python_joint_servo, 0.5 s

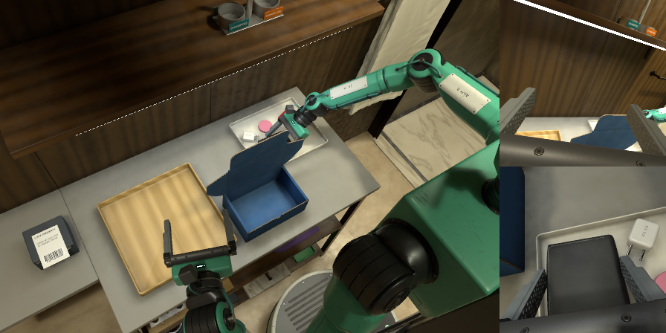R joints 76 14 -130 61 -7 28 -103, 651 -1 60, 3 70 -71, 100 -4 1, 87. L joints -15 20 70 139 -81 76 -21, 349 466 496, 93 -36 -7, -35 -93 13, 110. Torso joints 831. Base. Camera 39 606 1286, 40 -33 -85, -52 -85 9
right.servo_j([1.333, 0.247, -2.272, 1.068, -0.114, 0.483, -1.792])
right.gripper.move(0.087)
left.servo_j([-0.262, 0.349, 1.225, 2.430, -1.410, 1.321, -0.370])
left.gripper.move(0.110)
torso.move(0.831)
base.move(0.000, 0.000, 0.000)

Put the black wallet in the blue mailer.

right.servo_j([1.422, 0.480, -2.330, 1.421, -0.039, 0.153, -1.705])
right.gripper.move(0.080)
left.servo_j([-0.262, 0.350, 1.226, 2.430, -1.409, 1.321, -0.370])
